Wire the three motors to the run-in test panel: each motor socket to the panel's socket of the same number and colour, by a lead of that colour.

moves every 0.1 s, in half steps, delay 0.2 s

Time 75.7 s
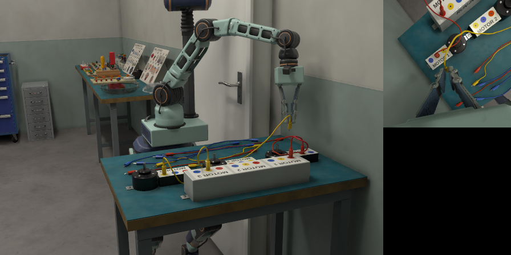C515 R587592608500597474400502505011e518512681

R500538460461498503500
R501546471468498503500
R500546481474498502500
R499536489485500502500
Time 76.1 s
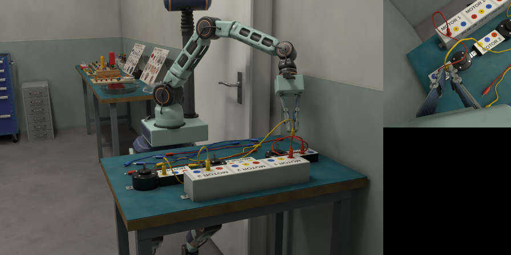C515 R587598599499587450400501503011e520512686

R499524496494500500500
R499512497
R500506500500500500500
R500502500
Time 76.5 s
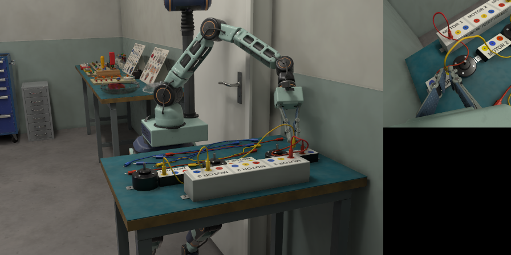C515 R586606596498579439400500502011e525514689

hold
hold
R500504500
R500508500498500499500
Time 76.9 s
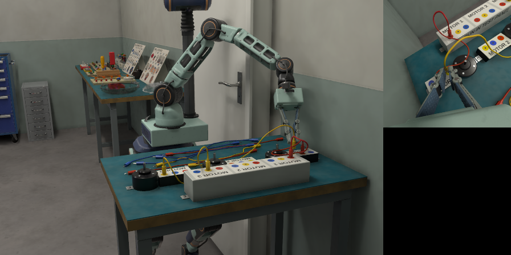C515 R586606596498579439400500502011e525514689

R500512500
R500514500
R500516500
R500518500
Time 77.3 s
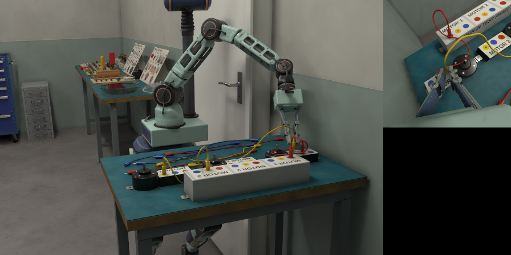C515 R586608596499579438400500502011e526514690

R500520500
R500526500
R500532500504500501500
R500534500
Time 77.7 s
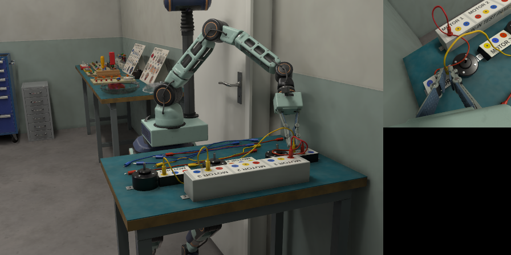C515 R586610596499578438400500502011e527515690

R500536500
R499534502
R501530504
hold
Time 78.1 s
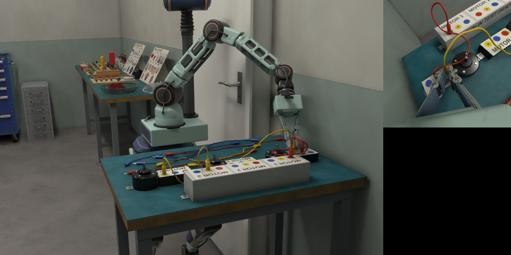C515 R586612596499578437400501502011e528516690

hold
R499528502
R500514500
R500502500508500502500
R500500500
R500500500
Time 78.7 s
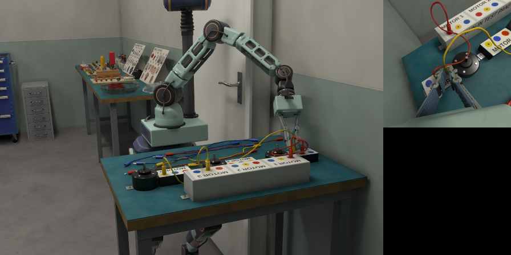C515 R586612596499578438400500502011e527516689

hold
hold
R500500500500500500511
hold
hold
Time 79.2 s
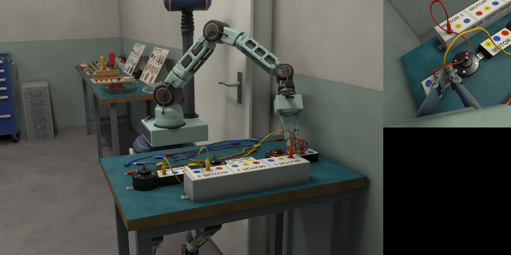C515 R586612596498579439400500502011e527516689

hold
R499492502502500501500
R496480505502498501500
R491464510505496504500
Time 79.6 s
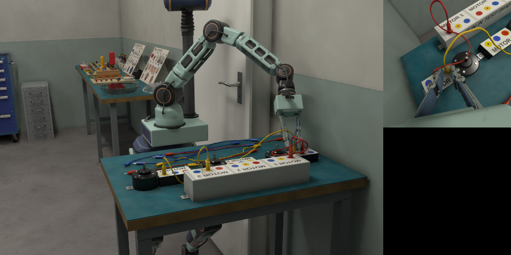C515 R586612596498579439400500502022e527516689

R485450514509490511500
R476442511514484517500
R465446510519480520500
R456452505523480522500
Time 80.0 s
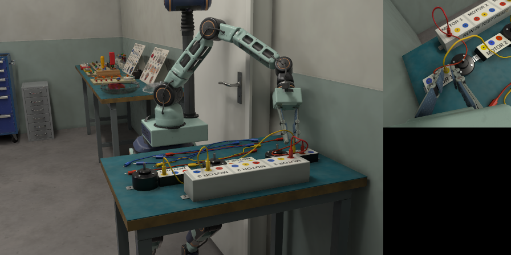C515 R584603598497582443400494496022e521511688

R451460504522478524500
R443470501522478524500
R440476498520478523500
R437482495520478523500
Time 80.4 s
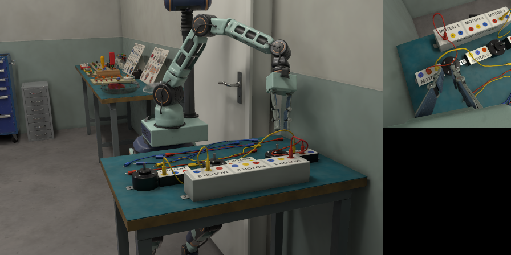C515 R574593599492589456404480478022e513508685

R439488496522478524500
R437492493522478524500
R438496491520478523500
R436498491520478523500
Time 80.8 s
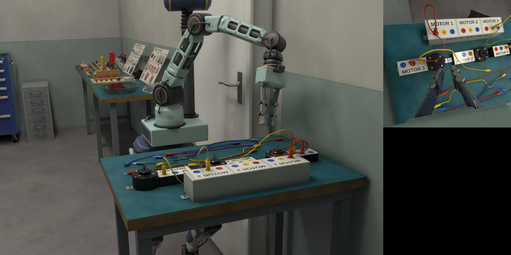C515 R563589599484593467413471461022e510508682

R438502491522480524500
R438504491522478524500
R438506491520478523500
R437510493519478525500
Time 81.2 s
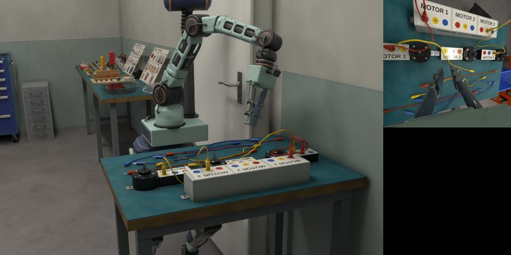C515 R549589597473594478426465442022e509509677

R442514492520478523500
R442518492522478524500
R443522495520478523500
R447528494520478523500
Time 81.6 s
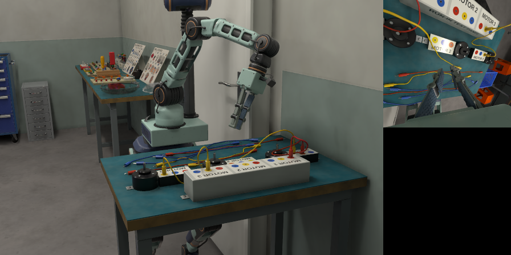C515 R536591595461591486444465425022e508512672

R447532496520478523500
R451538495520478523500
R454540498522478524500
R461542498520478523500
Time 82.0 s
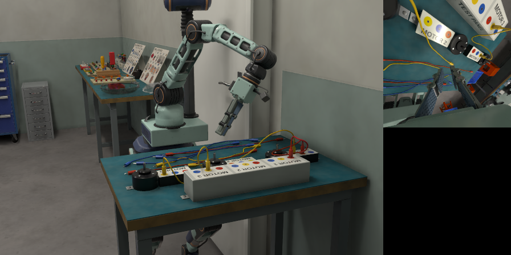C515 R522597594446584493466471411022e509516666

R465544499518478522500
R471538499516482517500
R481528500511488512500
R490516499506494506500
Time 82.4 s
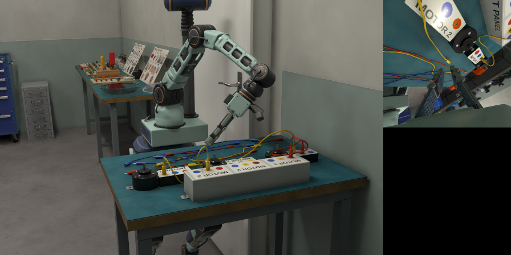C515 R513607593434575495486481403022e512520662

hold
hold
hold
R496504499501496503500
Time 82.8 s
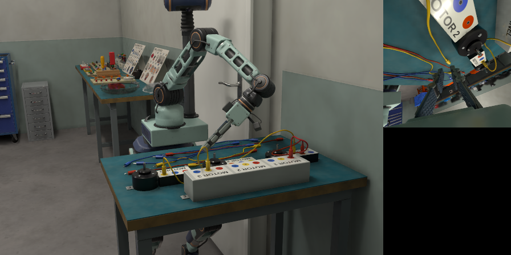C515 R511610593431572495490484402022e513522661

R489510496505492506500
R480520496511488512500
R473528494514482517500
R473534492516480517500
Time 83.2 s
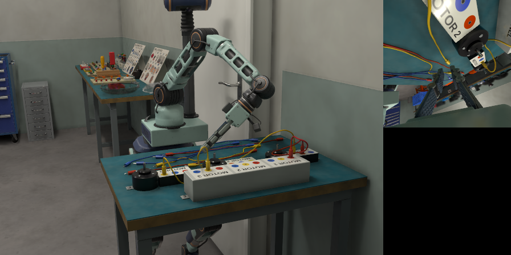C515 R510611593430571494493486401022e513522661

R473534492516480515500
R477534493513486512500
R482530497506490508500
R490522499
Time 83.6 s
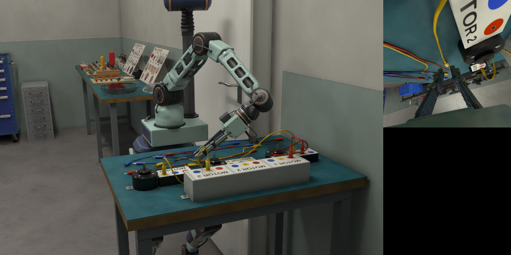C515 R504618591422562492510499400022e516528657

R496512499502498501500
hold
R500502500500500500500
hold
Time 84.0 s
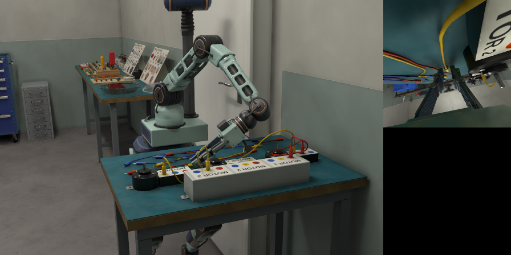C515 R502623591421560490513501401022e516529656

R500500500500500500478
hold
hold
hold
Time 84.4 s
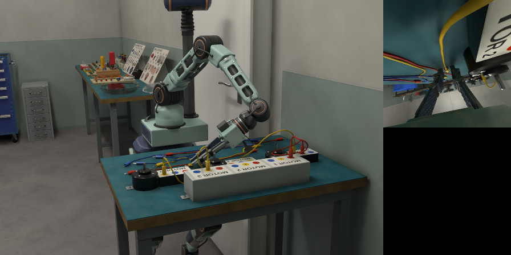C515 R502623591421560490513501401017e516529656

hold
hold
hold
hold
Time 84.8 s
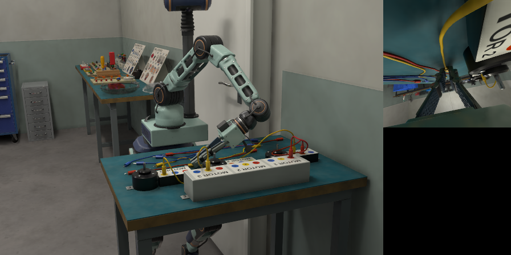C515 R502623591421560490513501401011e516529656

R503488499497502497500
R505476497496506492500
R508458496492510487500
R512448495488514479500
R515438492485518474500
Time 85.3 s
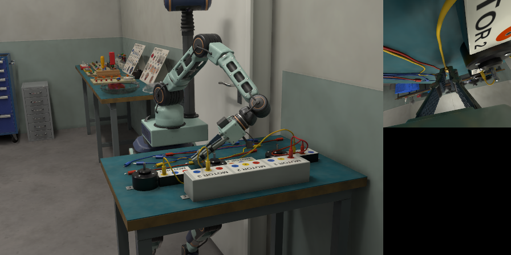C515 R503619590423563491510498401011e515527657

R518438491483522474500
R522442490483522474500
R524444489484520472500
R527446487484520472500
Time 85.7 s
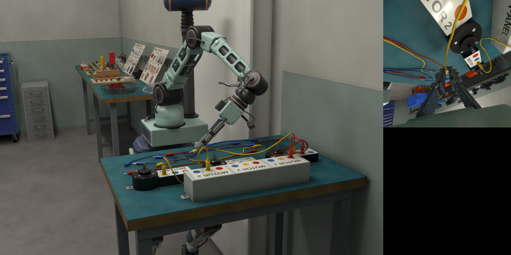C515 R507605588436577493492484402011e507518662

R531450487481520473500
R536454484481520473500
R539458483484520472500
R542464480484520472500
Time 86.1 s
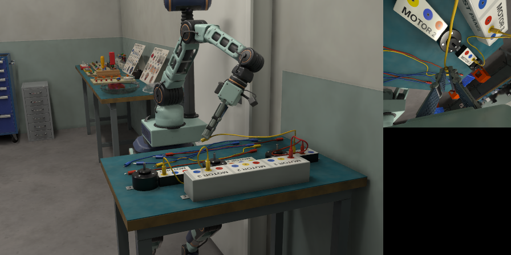C515 R514593585452587491473475407011e503513666

R544470478481520473500
R549474478481520473500
R551478476484520472500
R552484474484520472500
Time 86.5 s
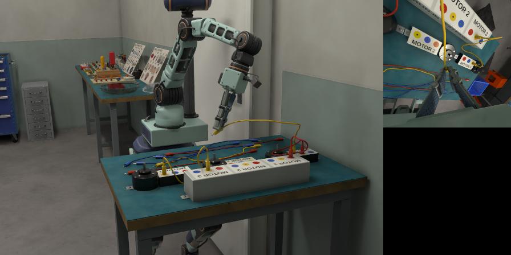C515 R524586581469594485454471416011e501512667

R553490477482520471500
R555494477482520471500
R555498477482518471500
R556500474482518471500
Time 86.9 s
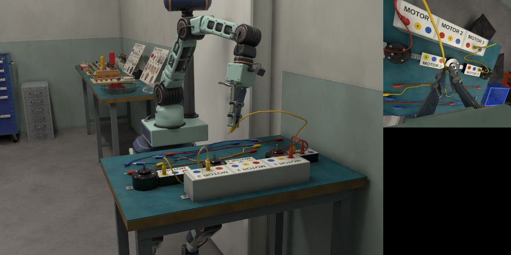C515 R534584576484596478437473427011e500511667

R558502476482520471500
R556506475481520473500
R558508476482520471500
R558512476482518471500
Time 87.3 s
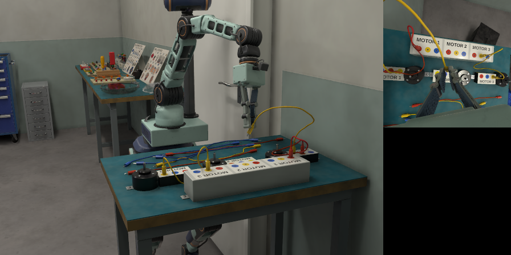C515 R548584570501593465420479443011e501510670

R554518475482518471500
R553528479482520471500
R548536481483520474500
R536540486486516479500
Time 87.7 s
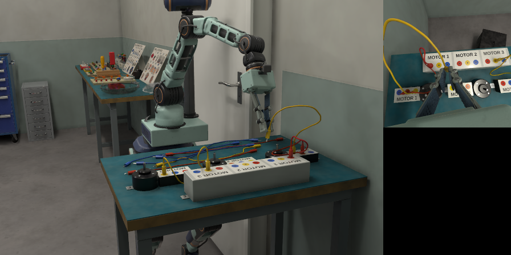C515 R560588565514586452410491458011e503510671

R526542489489512482500
R514534494493506487500
R507522498497502495500
R503508499498500499500
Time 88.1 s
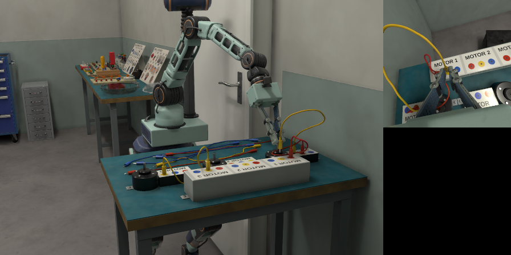C515 R566596563520580443405500467011e506511672

hold
hold
hold
hold
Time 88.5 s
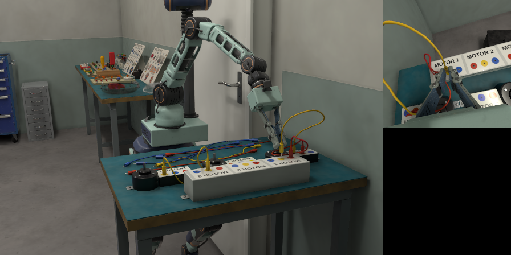C515 R567598562520579442405501468011e507511672

hold
R499504502499500502500
R499508502497500503500
R499512502
R500512500
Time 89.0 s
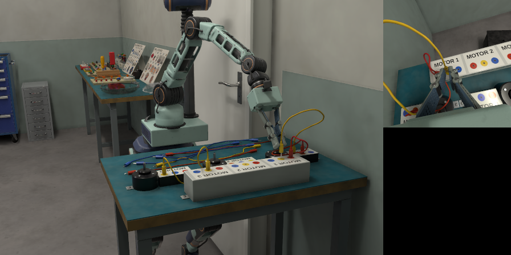C515 R566599562519579442405499468011e508511672

R498514499
R500516500
R500518500501500498500
R500524500503502497500
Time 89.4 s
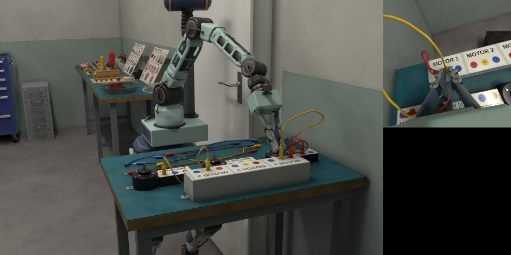C515 R566601562519579441405499468011e509512672

R499532502
R499534502504500501500
R499536502
R501536503
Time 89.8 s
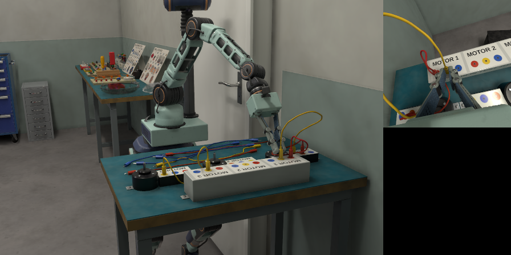C515 R566603562521577440405501468011e509512672

R498530506
hold
R499530504
R499526502
R499514502
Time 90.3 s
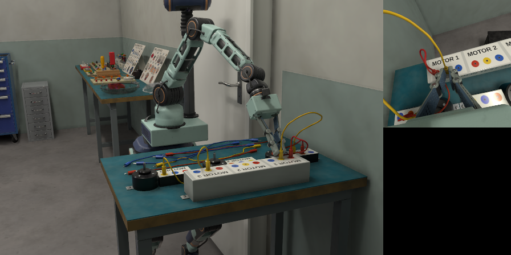C515 R566604562521577440405501468011e510512672

R499502502508500502500
R499498502
hold
hold
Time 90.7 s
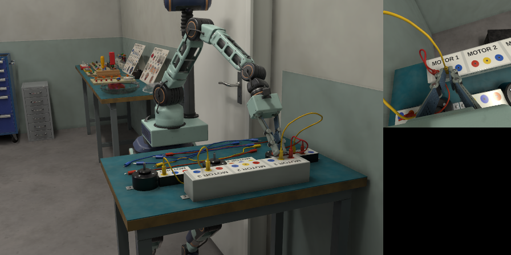C515 R566604562520579442405501468011e509513671

hold
hold
hold
R499498502502500501511
